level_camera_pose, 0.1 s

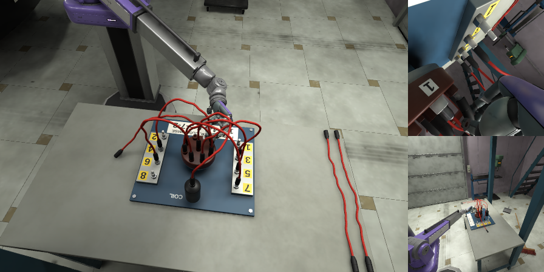R 42 684 485, -57 -9 -82, 81 9 -58, 6, tips 22 36 123, 23 62 123, 7 54 122, -8 28 65, -16 31 56. Base. Camera 823, 2 82 57, 100 -2 0
R510671371443491418581509442006t500500500i500500500m500500500r500500500l500500500 B500500500

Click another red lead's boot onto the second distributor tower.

R511672371443490418581512443000t498529486i498484495m498488494r500500499l500500501
